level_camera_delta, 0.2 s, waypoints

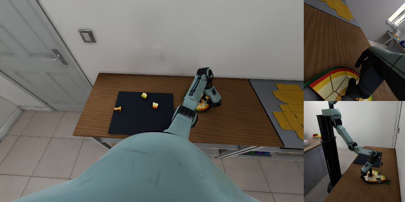R 424 747 475, 0 100 0, 72 0 -70, 23, tips 23 27 129, 23 86 131, 8 52 86, -13 49 77. Base. Camera 1632, 0 83 55, 100 0 0

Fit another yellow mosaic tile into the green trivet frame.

R490489499500489500500t500500499i500499500m500501502r500500502 B500500500
